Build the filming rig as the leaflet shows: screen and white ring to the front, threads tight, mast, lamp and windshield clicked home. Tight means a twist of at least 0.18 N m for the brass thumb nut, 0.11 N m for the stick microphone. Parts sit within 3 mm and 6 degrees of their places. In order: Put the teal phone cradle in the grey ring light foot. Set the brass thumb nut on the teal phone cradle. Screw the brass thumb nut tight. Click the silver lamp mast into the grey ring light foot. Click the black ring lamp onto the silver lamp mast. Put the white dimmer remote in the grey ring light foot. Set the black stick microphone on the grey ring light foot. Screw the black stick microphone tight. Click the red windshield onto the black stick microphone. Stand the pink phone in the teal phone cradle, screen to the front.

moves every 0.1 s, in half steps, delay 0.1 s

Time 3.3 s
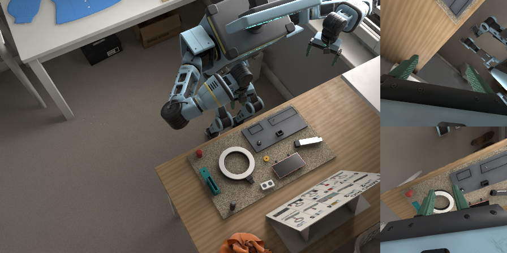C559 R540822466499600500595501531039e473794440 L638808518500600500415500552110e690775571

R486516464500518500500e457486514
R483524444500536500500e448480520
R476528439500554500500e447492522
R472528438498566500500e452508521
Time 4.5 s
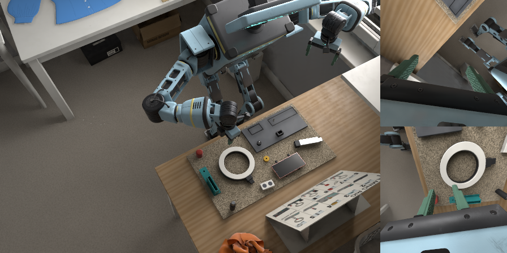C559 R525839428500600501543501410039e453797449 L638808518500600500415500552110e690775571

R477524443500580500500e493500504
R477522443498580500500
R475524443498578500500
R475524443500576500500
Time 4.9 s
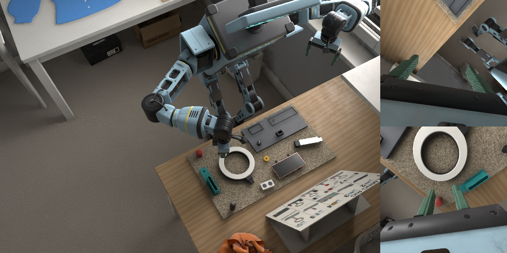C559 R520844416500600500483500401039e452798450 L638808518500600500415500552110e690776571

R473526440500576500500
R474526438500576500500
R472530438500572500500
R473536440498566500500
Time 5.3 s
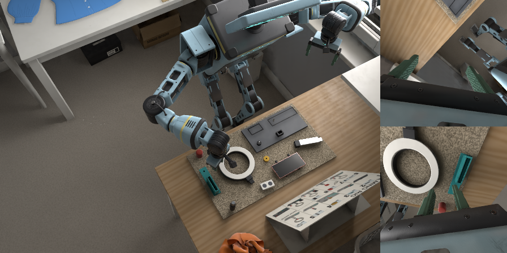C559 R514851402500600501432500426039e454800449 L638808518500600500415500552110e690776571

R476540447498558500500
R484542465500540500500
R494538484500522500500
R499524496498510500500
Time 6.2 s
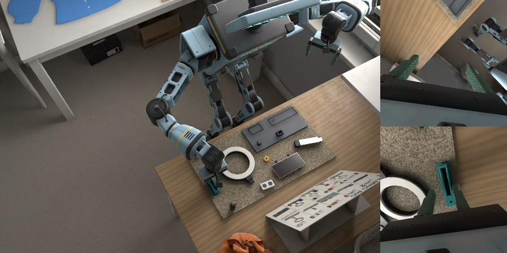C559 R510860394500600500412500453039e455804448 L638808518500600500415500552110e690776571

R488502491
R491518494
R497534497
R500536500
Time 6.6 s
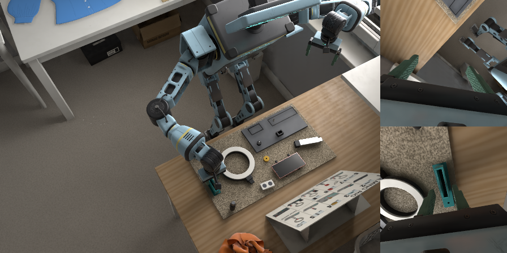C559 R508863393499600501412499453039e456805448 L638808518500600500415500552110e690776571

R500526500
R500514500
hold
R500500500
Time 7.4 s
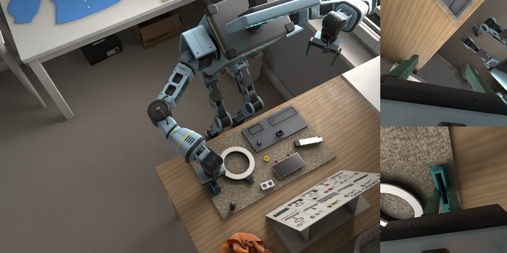C559 R508868393499600501411499454018e456806448 L638808518500600500415500552110e690776571

hold
hold
R500476500500498500500
R505454505500496500500
R528448527500488500500
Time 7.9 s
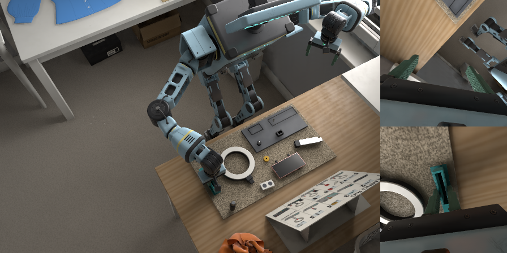C559 R508863393499600500412499453018e456805448 L638808518500600500415500552110e690776571

R553454552500478500500
R570466566500472500500
R579484574500468500500e519492488
R582492577500464500500
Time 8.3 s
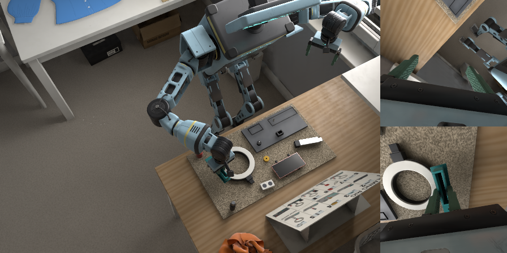C559 R523856407499600500423499436018e458803447 L638808518500600500415500552110e690775571

R583494575502462499500
R581498575502462499500
R579498573500460500500
R579498573500458500500
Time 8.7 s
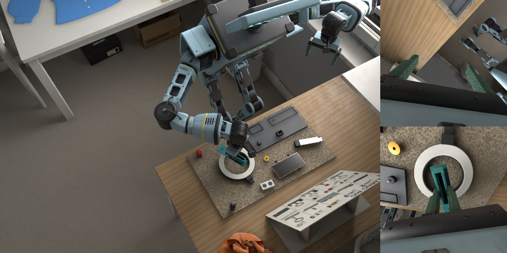C559 R541855423499600500446499416018e467804443 L638808518500600500415500552110e690775571

R582498571500458500500
R582498571500458500500
R580498571502458499500e574500483
R580496571502458499500
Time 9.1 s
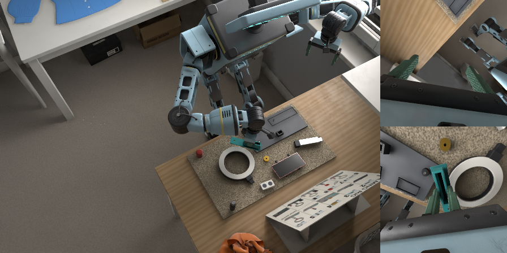C559 R559855439499600500476500403018e483806438 L638808518500600500415500552110e690775571

R580496571500458500500
R579496574500458500500
R579492574500460498500
R578490576500460498500
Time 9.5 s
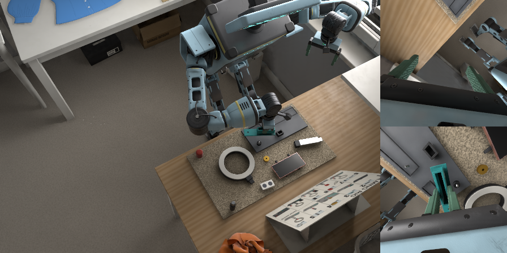C559 R576854455499600500508500400018e502806437 L638808518500600500415500552110e690775571

R578490578500462500500
R578492578500464500500
R577494580500466500500
R572502577500472498500
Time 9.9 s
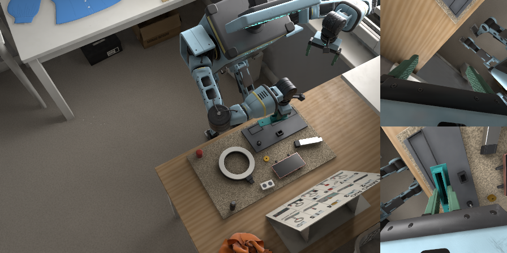C559 R594852473499600500535500406018e525806442 L638808518500600500415500552110e690775571

R562512566500476498500
R539526544500484500500
R518534521500492500500
R505522505
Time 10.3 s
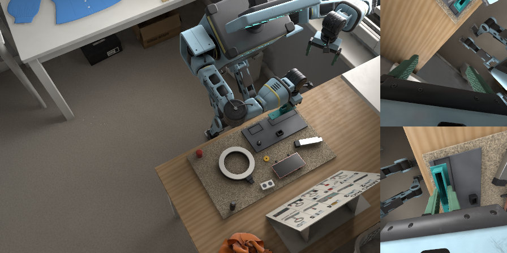C559 R603857483499600499547500412018e536808447 L638808518500600500415500552110e690775571

R500506500
hold
R500500500
hold
R503502497
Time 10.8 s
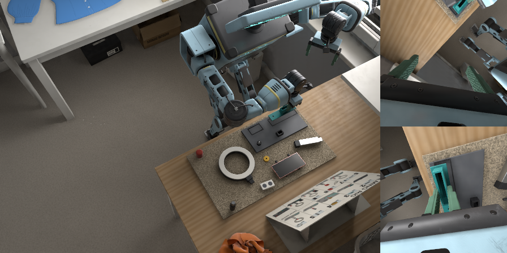C559 R603858483499600500547500412018e536809447 L638808518500600500415500552110e690775571

R506504493
R506504491
R506504491
R503508495
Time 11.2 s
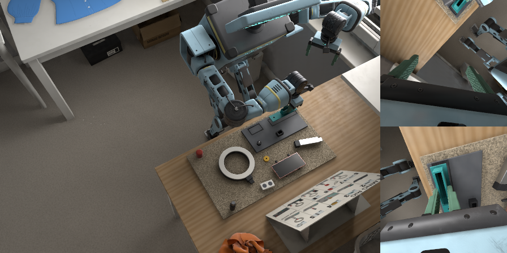C559 R604859481499600500547500412018e536809447 L638808518500600500415500552110e690775571

R500510500
R500510500
R500510500
R500510500
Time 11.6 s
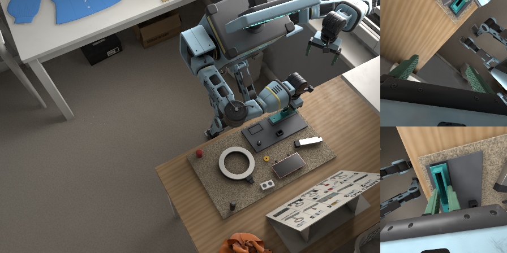C559 R605861481499600500547500412018e536810447 L638808518500600500415500552110e690775571

R500510500
R500512500
R500512500
R500510500
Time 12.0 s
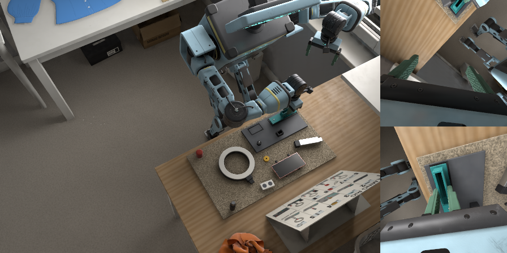C559 R605864481499600500547500412018e536811448 L638808518500600500415500552110e690775571

R500510500
R500512500
R500512500
R500500500
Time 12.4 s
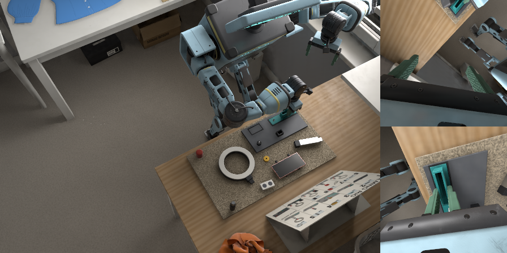C559 R605865481499600499547500412018e536812448 L638808518500600500415500552110e690775571

hold
hold
hold
hold
hold
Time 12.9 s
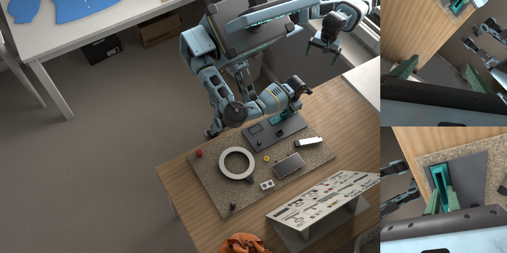C559 R605865481499600499547500412018e536812448 L638808518500600500415500552110e690775571

R500500500502500499514
R500500500502500499511
hold
R500500500500500500500
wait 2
R500476500
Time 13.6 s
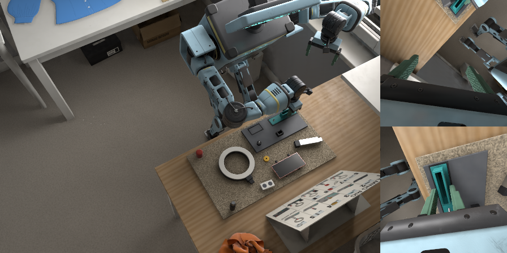C559 R604865481500600500547500412029e536813448 L638808518500600500415500552110e690775571

R499452496500498500513
R490440481500488500500
R480440462500476500500
R468462437500464500500
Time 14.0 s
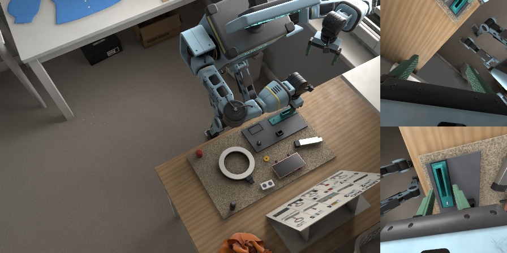C559 R603855478500600500553500415042e533806445 L638808518500600500415500552110e690775571

R459486420500454500500
R457500416498446500500
R458504416498442500500
R460504418498442501500
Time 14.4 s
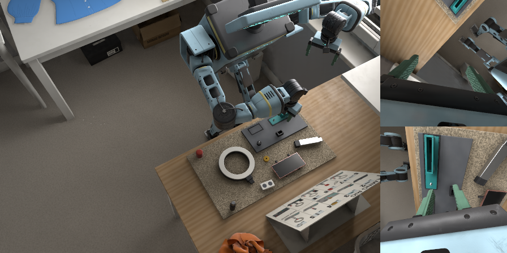C559 R594852461500600500580500440042e519804440 L638808518500600500415500552110e690775571

R459504420500442502500
R459506420500440500500
R458506418500440500500
R458506418498442500500
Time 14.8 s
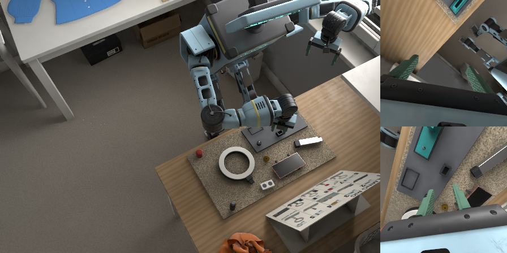C559 R585853443500600500598500481042e508803437 L638808518500600500415500552110e690775571

R458508418498444500500
R461514421500450500500
R465524430500460502500
R476534453498472501500
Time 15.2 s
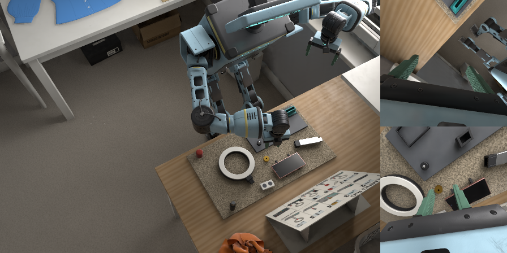C559 R576855425500600500598500520042e500803437 L638808518500600500415500552110e690775571

R491538479498484500500
R498524493
hold
hold
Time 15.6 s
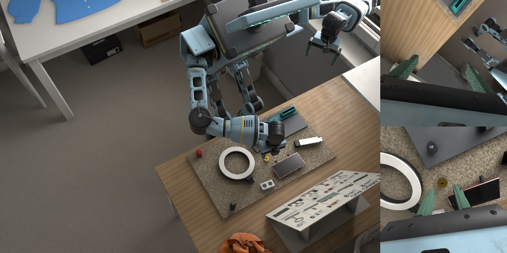C559 R574861421499600500595501530042e499805437 L638808518500600500415500552110e690775571

hold
R497518503
R495536505
R495542503
R500536500
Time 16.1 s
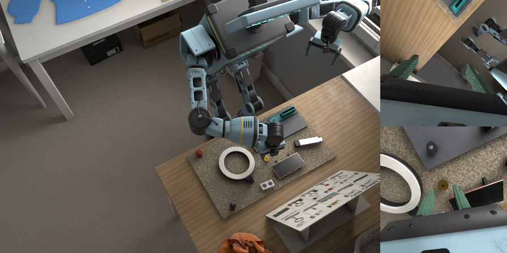C559 R573866422499600499595501530042e499808437 L638808518500600500415500552110e690775571

R500522500
hold
R500500500
R500500500500500500460
R500500500500500500460
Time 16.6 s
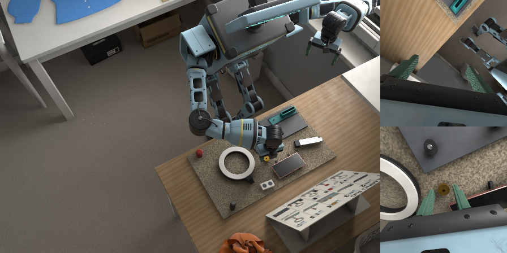C559 R573870421499600499595501530042e499809438 L638808518500600500415500552110e690775571

R500500500500500500460
hold
hold
hold
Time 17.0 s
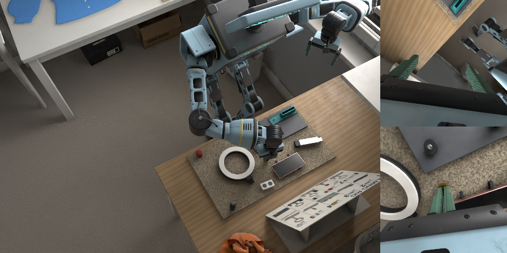C559 R573870421499600499595501530000e499809438 L638808518500600500415500552110e690775571

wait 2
R500500500500500500540
R500500500500500500540
R500502500500500500540
hold
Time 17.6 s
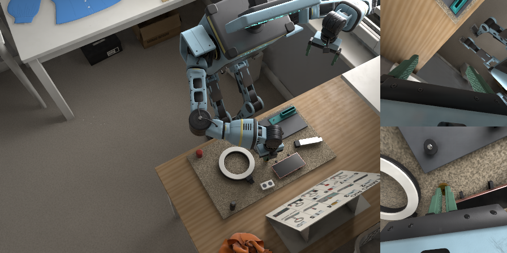C559 R573870421499600499595501530024e499809438 L638808518500600500415500552110e690775571

hold
hold
hold
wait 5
R500510502
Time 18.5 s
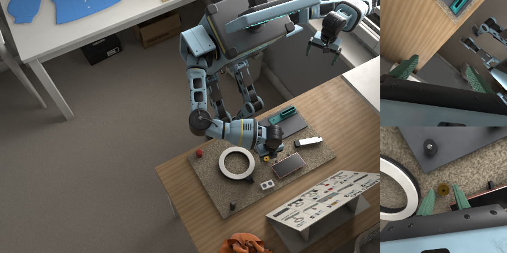C559 R573870421499600499595501530042e499810438 L638808518500600500415500552110e690775571

R500518502501498502460
R500514502501498502460
R500504500500500500465
hold
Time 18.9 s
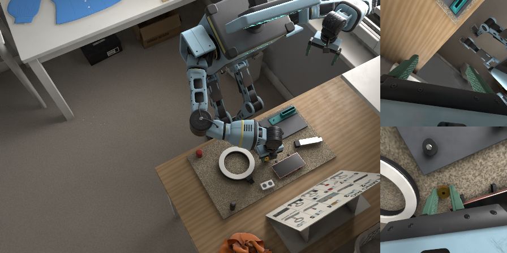C559 R573873422498600500595501531026e499811438 L638808518500600500415500552110e690775571

hold
hold
R504488517500494500500
R511474540500486500500
R517462560500470500500
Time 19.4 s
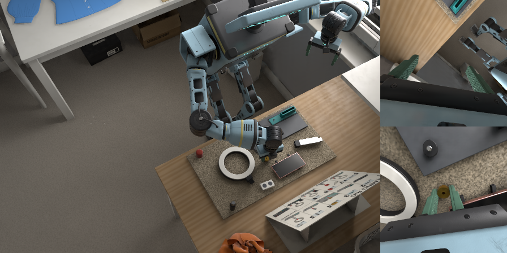C559 R574871424499600500594501534026e499810438 L638808518500600500415500552110e690775571

R520456573500454500500
R522454579500444500500
R524458582501438502500e532474497
R525464584501436502500
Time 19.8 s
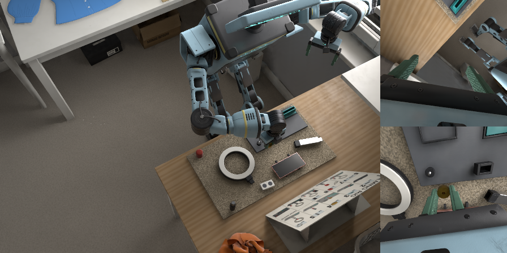C559 R578862441499600499576501565026e503805437 L638808518500600500415500552110e690775571

R523470584502434500500
R525478586500434500500
R524486588500438500500
R525502586502444500500
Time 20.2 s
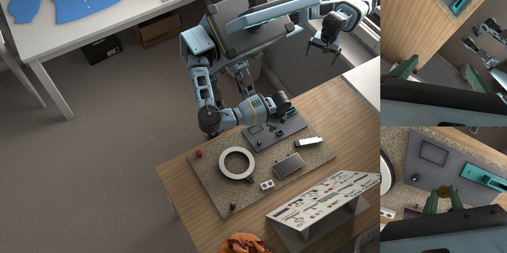C559 R584856460498600499535502594026e513803438 L638808518500600500415500552110e690775571

R521518575502454500500
R514534546502468500500
R506538518500484500500
R501526504500494500500
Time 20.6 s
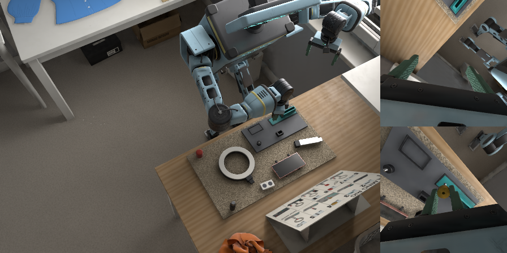C559 R588861473498600499505501600026e520806440 L638808518500600500415500552110e690775571

hold
hold
hold
R500502500
R503504497500500498500
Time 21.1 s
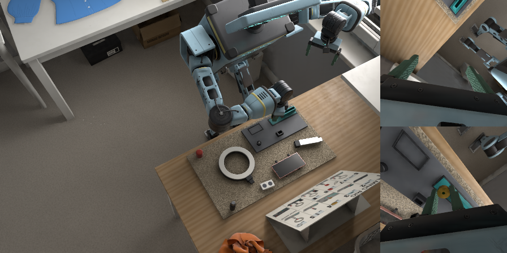C559 R588863473498600499503501600026e520807440 L638808518500600500415500552110e690775571

R505508497
R502510499
R500512500
R500510500
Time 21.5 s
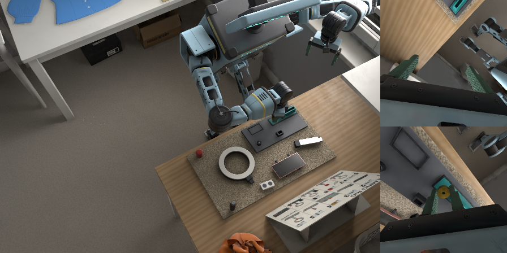C559 R588865473499600499503501600026e519808440 L638808518500600500415500552110e690776571

R500510500
R500510500
R500512500
R500512500
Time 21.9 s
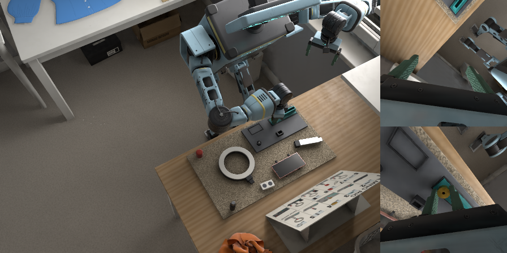C559 R588867473499600499503501600026e519809440 L638808518500600500415500552110e690775571

R500500500
hold
hold
hold
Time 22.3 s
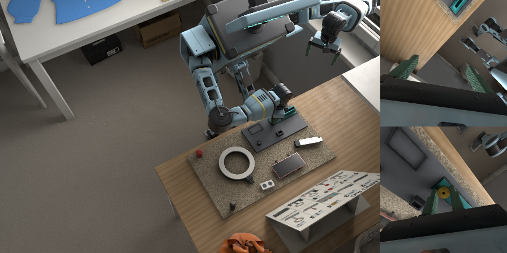C559 R588867473499600499503501600026e519809440 L638808518500600500415500552110e690776571

hold
hold
R500500500500548500500
R500500500502596500500
R500500498502610500500
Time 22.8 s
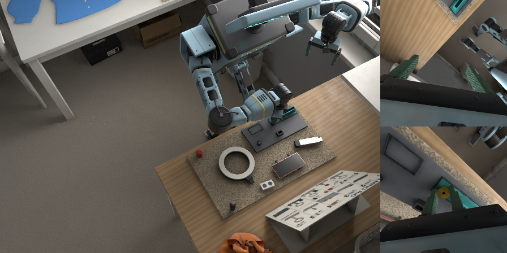C559 R588867473499600500538501592026e519811441 L638808518500600500415500552110e690776571

R500500498500612500500
R500500498500612500500
R500500498500612500500
R500500498500614500500
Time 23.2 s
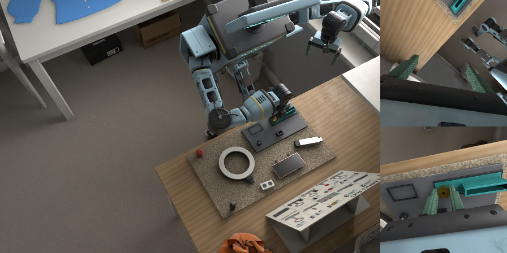C559 R588868472499600500595501532026e519815442 L638808518500600500415500552110e690775571

R500500500500612500500
R500500500500612500500
R500500500500612500500
R500500500500612500500
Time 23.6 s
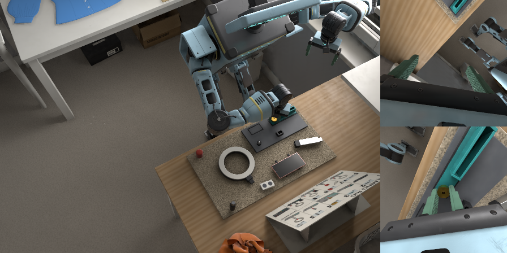C559 R588868473499600500586501449025e518820443 L638808518500600500415500552110e690775571

R500500500502614500500
R500500498502612500500
R500500498500612500500
R500500498500614500500
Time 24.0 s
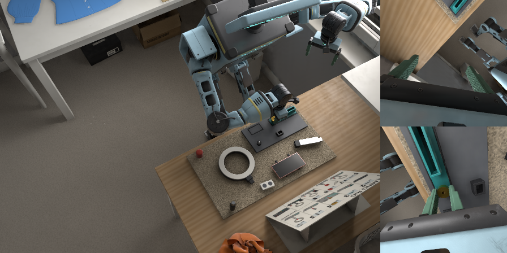C559 R588868473500600500518500402025e518825445 L638808518500600500415500552110e690775571

R500500498502614500500
R500500498502612500500
R500500498502612500500
R501500496502614500500
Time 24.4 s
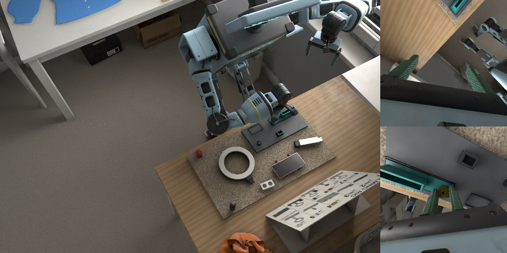C559 R588868473500600499437499422025e518831447 L638808518500600500415500552110e690776571

R501500496500614500500
R501500496500614500500
R501500496500612500500
R501500496500612500500
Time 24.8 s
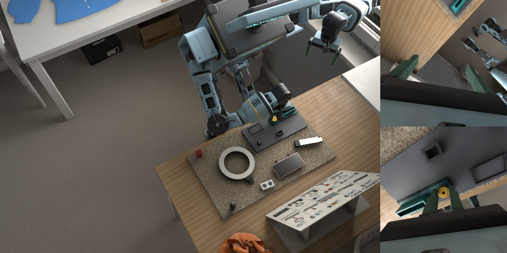C559 R588868473499600499400499497025e519837451 L638808518500600500415500552110e690775571

R499500496500612500500
R499500496500614500500e503516511
R499500496502606500500e500500500
R499500496502564500500
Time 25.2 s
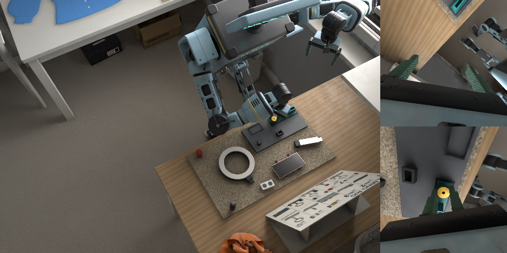C559 R588868473499600499431500572025e520841454 L638808518500600500415500552110e690776571

R499500496500522500500
hold
hold
R500500500500500500500
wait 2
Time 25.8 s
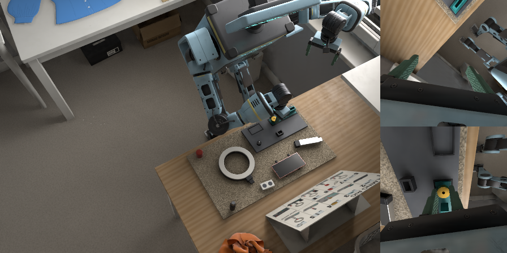C559 R588868473499600500439500579025e520842455 L638808518500600500415500552110e690776571

hold
R500500500500500500515
R499500498500500500514
Re498488491
R500500498
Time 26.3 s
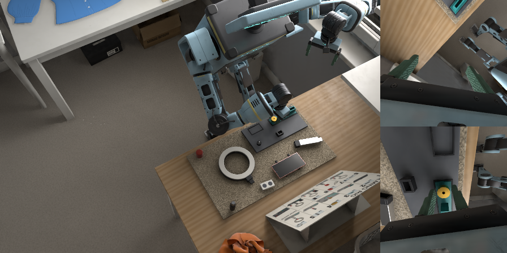C559 R588868473499600500439500579039e520841454 L638808518500600500415500552110e690776571

R500500498500496502500
R501502502500460500500e495452468
R501500504500416500500e490400440
R498498500500394500500e491406451
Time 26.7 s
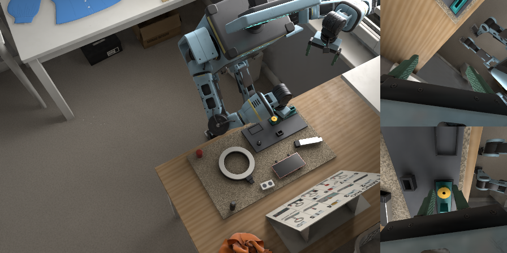C559 R589868473499600499423500564039e519830447 L638809518500600500415500552110e690776571

R498500500500390500500
R498500501500390500500
R498500500500390500500
R500500498500388500500
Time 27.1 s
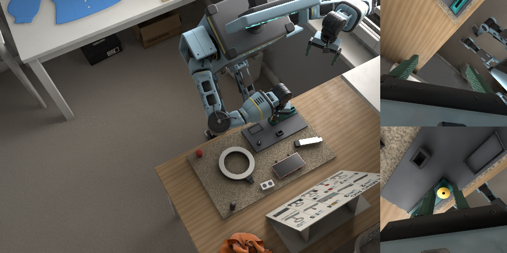C559 R588868473499600499401499486039e518821443 L638808518500600500415500552110e690776571

R500500500500388500500
R500498500500390500500
R500500500500390500500e499476494
R500500500500390500500
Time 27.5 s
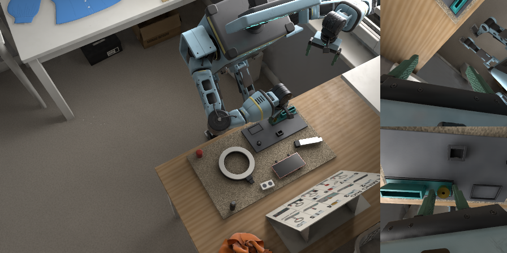C559 R588868473499600499445499417039e518816442 L638808518500600500415500552110e690776571

R500500500502390500500
R500500500502388500500
R500500500500388498500
R500500500500390498500
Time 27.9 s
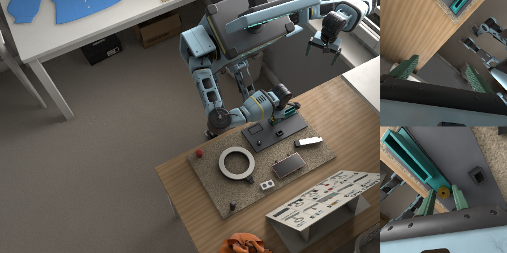C559 R588868473499600500526500403039e518812441 L638808518500600500415500552110e690776571

R500500500500390500500
R502500500500388500500e505478497
R500500500500390500500
R500500500500390500500
